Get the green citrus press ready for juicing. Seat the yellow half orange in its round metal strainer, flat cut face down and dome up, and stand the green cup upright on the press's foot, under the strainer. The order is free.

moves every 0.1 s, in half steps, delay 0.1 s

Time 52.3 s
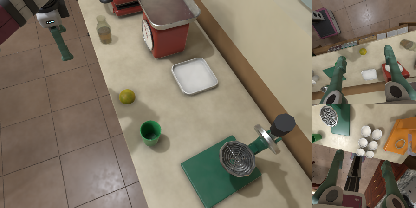C561 R568581227500600500537500407100e534545181 L436614361500600500463500593100e422567301

hold
L500502498498498498500
L507516493495490493500
L516538486487478488500
L525562475478464481500
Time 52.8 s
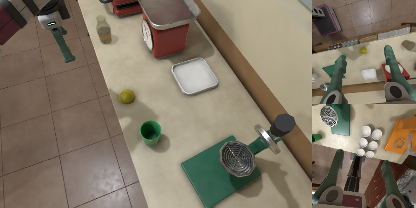C561 R568581227500600500537500407100e534545181 L438618359505600495455506589100e422570301

R500500500 L536582464469450474500
L546594453457436469500
L559598444447426468500
L570598436435420470500
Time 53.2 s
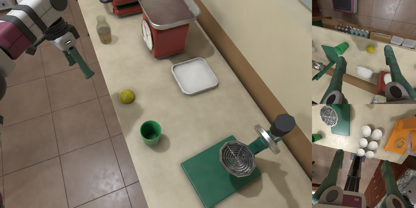C561 R568581227500600500537500407100e534545181 L448638349534590474426543553100e422582302

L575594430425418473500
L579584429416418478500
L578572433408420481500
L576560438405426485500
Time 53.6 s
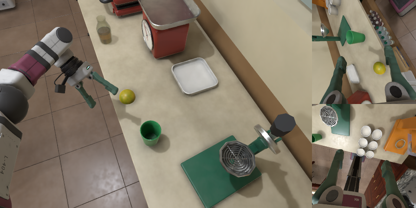C561 R568581227500600500537500407100e534545181 L463655336566563459426564479100e424596301

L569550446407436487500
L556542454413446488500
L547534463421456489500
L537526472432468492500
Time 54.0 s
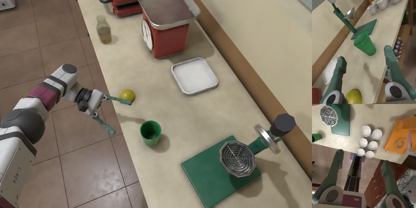C561 R568581227500600500537500407100e534545181 L477666325589527464457530415100e427612296

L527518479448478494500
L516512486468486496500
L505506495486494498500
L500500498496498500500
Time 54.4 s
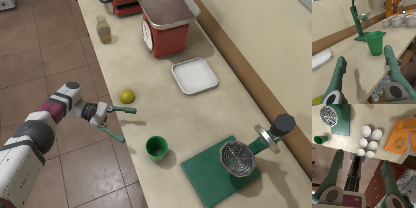C561 R568582227500600500537500407100e534545181 L482670321595513472472501404100e430620292

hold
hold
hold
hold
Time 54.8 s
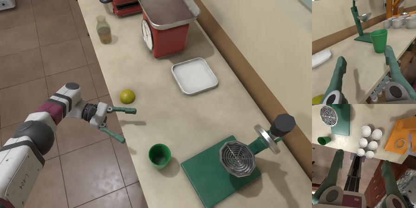C561 R568581227500600500537500407100e534545181 L482670321595512472472500404100e430620292

hold
L505502495500500500494
L512504485
L526506467
L538506452
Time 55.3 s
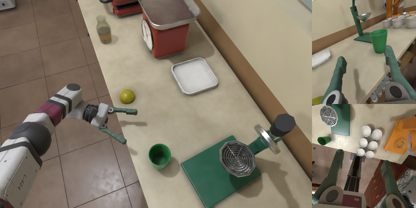C561 R568582227500600500537500407100e534545181 L485670319595512472472500404100e423622289

L547508441
L552510436
L556510434
L558510438
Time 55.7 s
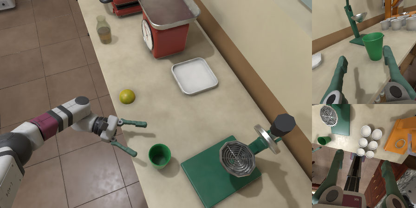C561 R568581227500600500537500407100e534545181 L495672306595512472472500404094e416625283

L558510448
L559508461502500500488
L549506474
L534504486
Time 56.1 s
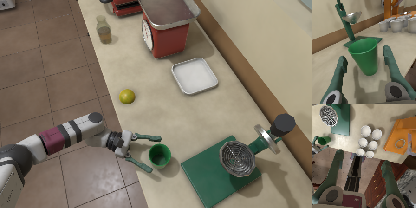C561 R568581227500600500537500407100e534545181 L507674296595512472472500404094e417630279

L517502496
hold
hold
L498500500500500500485
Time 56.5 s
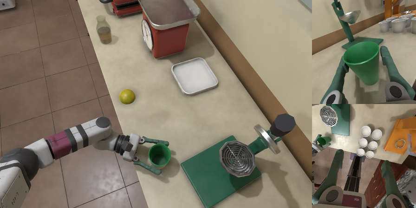C561 R568581227500600500537500407100e534545181 L511675294595512472472500404082e419632278

hold
hold
hold
hold
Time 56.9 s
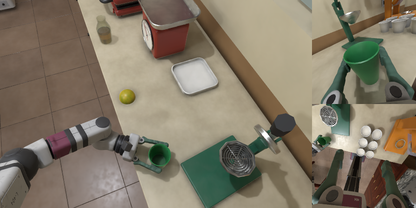C561 R568581227500600500537500407100e534545181 L511675294595512472472500404071e419632278

L500500500500500500496
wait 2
L506480499500502500500
L514464498500504500500
L527470497500506500500
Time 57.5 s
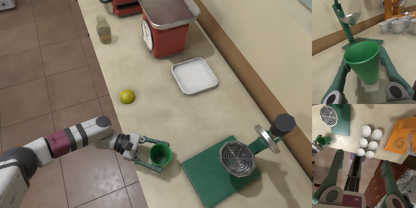C561 R568581227500600500537500407100e534545181 L512672294595512471471500404071e419631279

L536482498500506500500
L527492497
hold
hold
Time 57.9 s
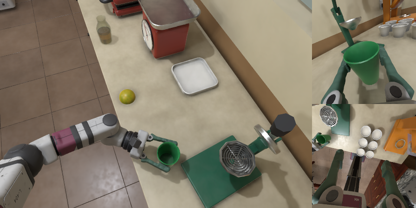C561 R568582227500600500537500407100e534545181 L518669294594512468468500405071e422631280

hold
hold
hold
L518500502
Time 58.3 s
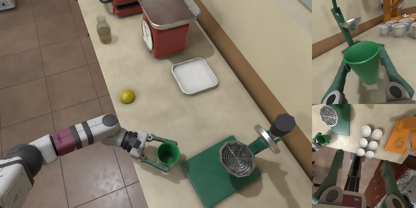C561 R568581227500600500537500407100e534545181 L518669294594512468468500405071e422631280

L538502504500502500500
L562502507
L582502507500502500500
L596500503500502500500
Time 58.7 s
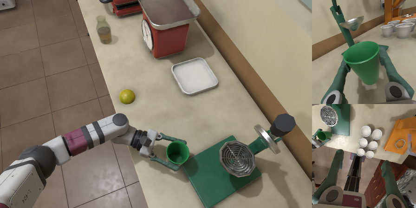C561 R568581227500600500537500407100e534545181 L528669295594512467467500406071e429633280

L601500496
L602500486
L599502479502500502500
L592502472
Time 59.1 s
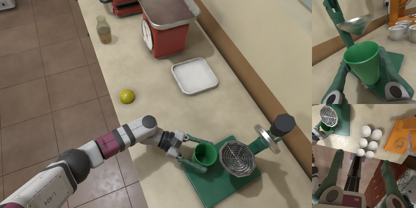C561 R568581227500600500537500407100e534545181 L553669292593511465465500406071e456635278

L580502471500498502500
L557504478
L534508486
L515510494
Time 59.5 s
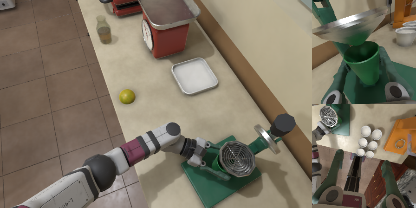C561 R568582227500600500537500407100e534545181 L566670287593512466466500406071e470633275

L502508498
L498504502
hold
hold
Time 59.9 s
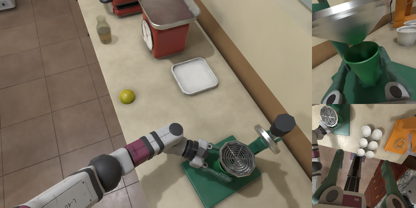C561 R568581227500600500537500407100e534545181 L567671287593512466466500406071e472632275

hold
hold
L500502500500500500513
hold
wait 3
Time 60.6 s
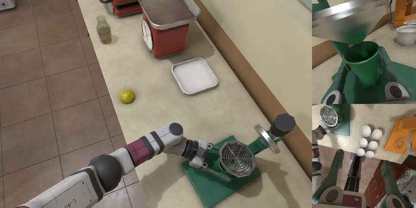C561 R568581227500600500537500407100e534545181 L566671287593512466466500406072e472632275

hold
hold
hold
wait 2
L485498506
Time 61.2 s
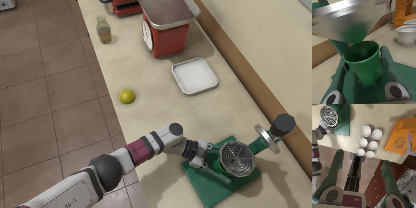C561 R568581227500600500537500407100e534545181 L567671287593512466466500406084e472632275

L464496514500500500517
L437492523
L416488529
L405490537498496502500
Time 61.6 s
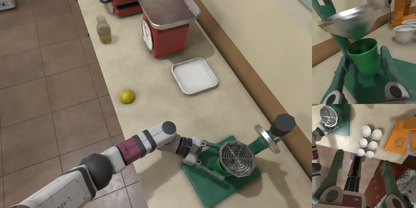C561 R568582227500600500537500407100e534545181 L559671290593513466466500406084e463635276

L406494547495494505500
L411498554495490509500
L415502559494488513500
L414502561496486516500
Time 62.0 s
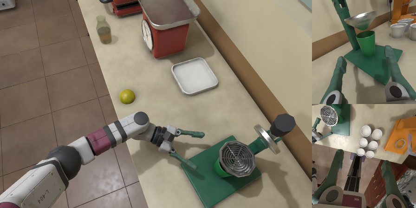C561 R568581227500600500537500407100e534545181 L536670302594518472472495404100e439633283

L416502563496484516500
L414504565496482516500
L414504565496480518500
L416504563498480518500
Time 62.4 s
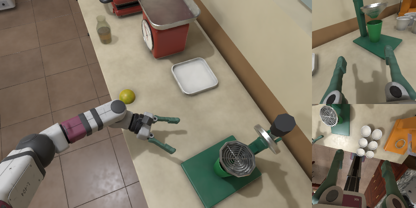C561 R568581227500600500537500407100e534545181 L520670314594528481484490402100e428626286

L416502563500480518500
L414504563500478518500
L416504563502476518500
L414504565502474518500
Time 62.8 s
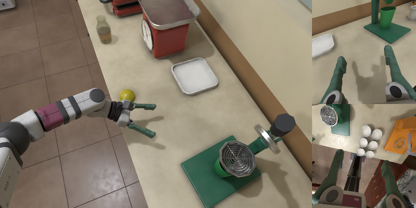C561 R568581227500600500537500407100e534545181 L501671328591541496501488401100e416616290

L414502565504474517500
L412504564504472517500
L414506565504470517500
L418508563506468515500
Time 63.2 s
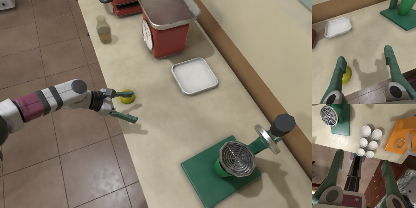C561 R568581227500600500537500407100e534545181 L479672345582554517525492404100e408605291

L425510560507470513500
L444512548505474509500
L468510533505482505500
L486506515504490500500
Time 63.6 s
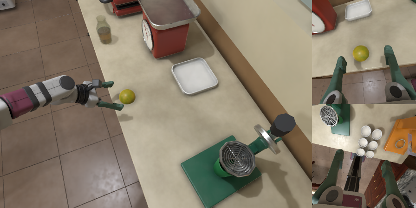C561 R568581227500600500537500407100e534545181 L466674355573559534543498410100e406604291

hold
hold
hold
L511510505500500500484
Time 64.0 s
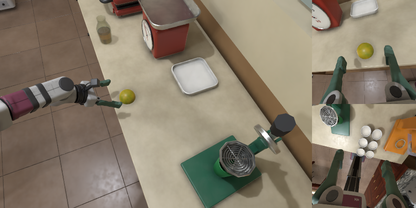C561 R568581227500600500537500407100e534545181 L464675357572558538547500412100e406605291

L523522513
L536534522
L543544527
L540544523
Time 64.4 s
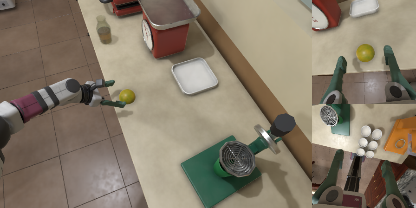C561 R568581227500600500537500407100e534545181 L469679360572558538547500412095e412612291

L530538516500500502488
L517524510
L510512503
hold
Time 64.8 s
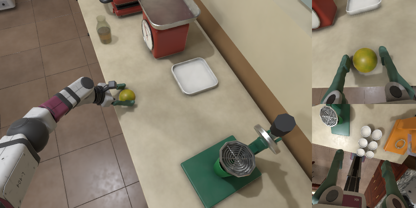C561 R568582227500600500537500407100e534545181 L476687364572559538547500412076e429618293

L500502500
hold
L500500502500500500483
hold
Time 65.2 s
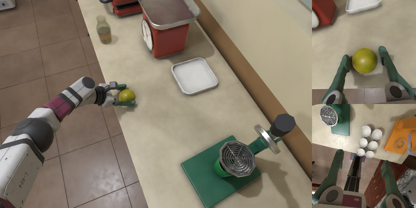C561 R568581227500600500537500407100e534545181 L476688364571559538547500412075e431619293

hold
hold
hold
hold
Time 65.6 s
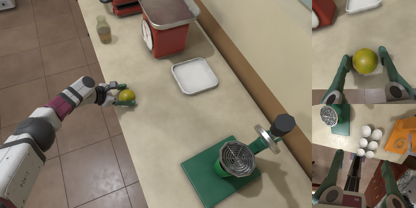C561 R568581227500600500537500407100e534545181 L476688364571559538547500412070e431619293

hold
hold
hold
hold
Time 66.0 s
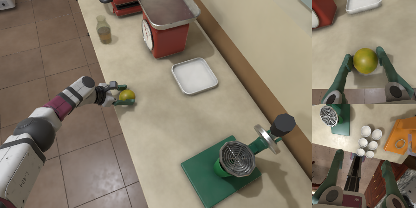C561 R568581227500600500537500407100e534545181 L476688364571559538547500412063e431619293

L498490500500500500495
L500480500
L507466495500504500500
L513458489500508500500
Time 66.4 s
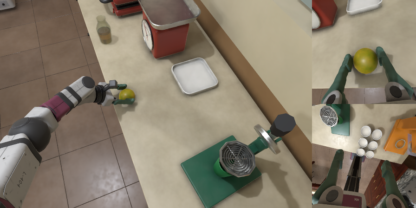C561 R568582227500600500537500407100e534545181 L477685364571559537547500412063e425617292

L516464486500510500500
L516476486500512498500
L511488491
hold
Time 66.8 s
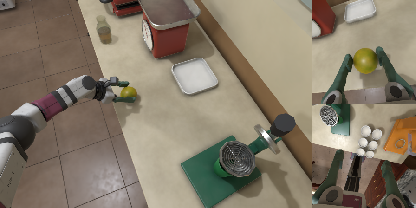C561 R568581227500600500537500407100e534545181 L479679362574559532541500409063e421615293

hold
hold
hold
hold
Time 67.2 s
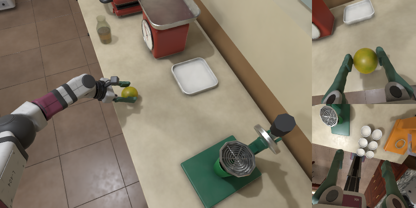C561 R568581227500600500537500407100e534545181 L480678362574559532540499408063e421615293

L513492491502506500500
L528482481500514500500
L546470465500522500500
L562458453500528500500
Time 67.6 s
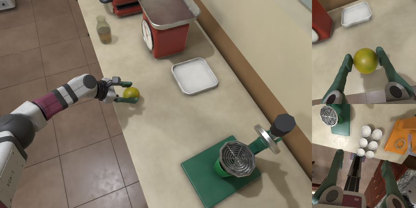C561 R568581227500600500537500407100e534545181 L484676359576559527533500406063e421613293

L569452444500530500500
L574448438500532500500
L574448438500530500500
L574448438500528498500
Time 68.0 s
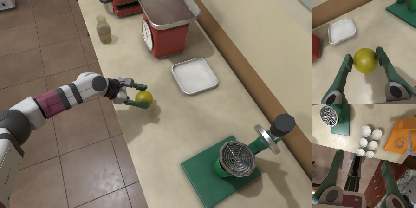C561 R568581227500600500537500407100e534545181 L499665346580559509511500401063e421611295

L572448436500528498500
L570448436500526500500
L570448434498522500500
L568450431498520500500
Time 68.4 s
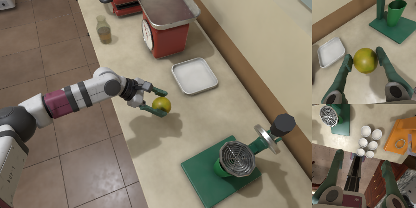C561 R568581227500600500537500407100e534545181 L515654333580559493491500400063e425610296

L566452431500520498500
L569454429500520498500
L569458427498516498500
L571464428498514498500
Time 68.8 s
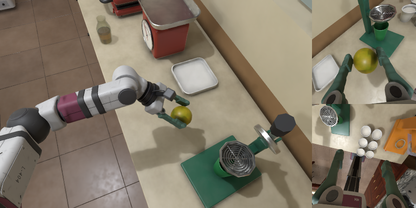C561 R568581227500600500537500407100e534545181 L530644317579559481476500403063e434615296

L573470428500512498500
L577476428498510498500
L579486431498508498500
L580496433500506498500
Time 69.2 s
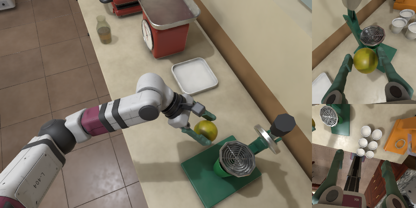C561 R568581227500600500537500407100e534545181 L547638301578557474468499405063e452624290

L579508441
L572518448502500502500
L548526465
L524530483502500502500
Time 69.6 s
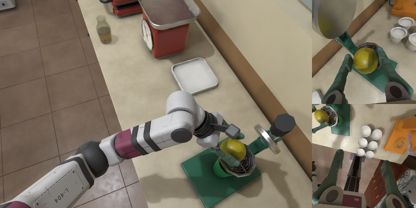C561 R568582227500600500537500407100e534545181 L563641289577558472466500406063e469631278

L507528495
L498522500
L496514502
hold
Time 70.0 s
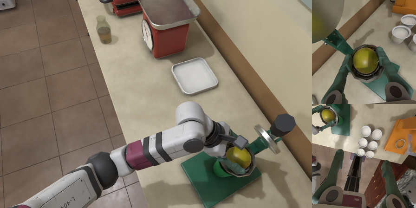C561 R568581227500600500537500407100e534545181 L565646288576559472466500406063e470632276

hold
hold
L500502500500500500510
L500502500500500500509
hold
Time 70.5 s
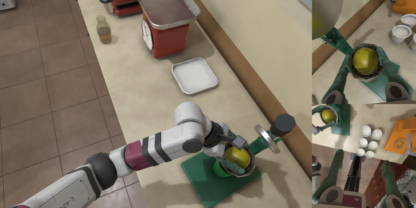C561 R568581227500600500537500407100e534545181 L565646288576558473466500406063e470632276

hold
hold
hold
hold
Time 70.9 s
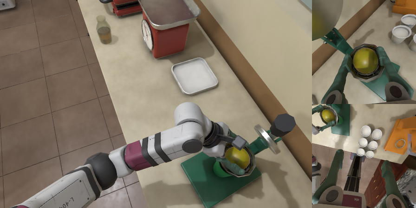C561 R568581226500600500537500407100e534545181 L565646288577558473466500406069e470632276

hold
L498504502
L492492503
L481478508500500502530
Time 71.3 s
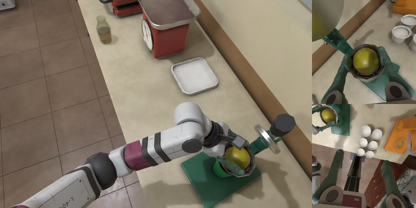C561 R568582227500600500537500407100e534545181 L564645288576559473466500406072e469632276

L456466517
L429466526
L410470530
L406472533
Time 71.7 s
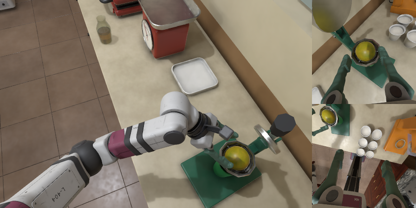C561 R568582227500600500537500407100e534545181 L551639293576559473467500406076e454628286

L408474534
L412474530
L431480522
L452486513
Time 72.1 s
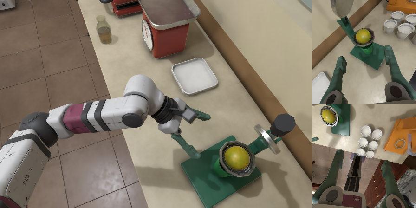C561 R568581227500600500537500407100e534545181 L532633300576559473467500406100e431612297

L477492507
hold
L502500500
hold
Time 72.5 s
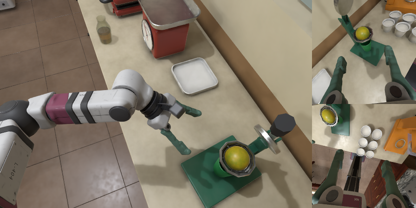C561 R568581227500600500537500407100e534545181 L529632301576559473466500406100e427607298

hold
hold
hold
hold
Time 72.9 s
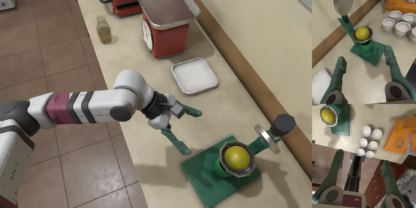C561 R568581227500600500537500407100e534545181 L529632301576559473466500406100e427607298

L500500500
hold
hold
hold
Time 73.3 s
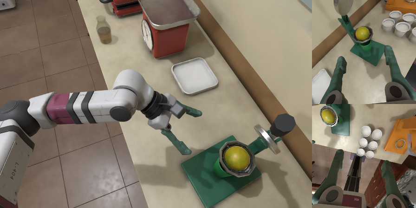C561 R568581227500600500537500407100e534545181 L529632301576559473466500406100e427607298

hold
hold
hold
hold
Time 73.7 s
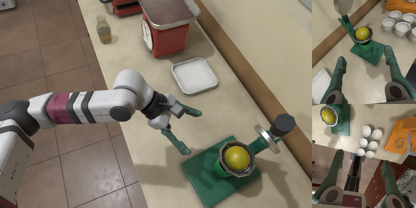C561 R568581227500600500537500407100e534545181 L529632301576559473466500406100e427607298

done
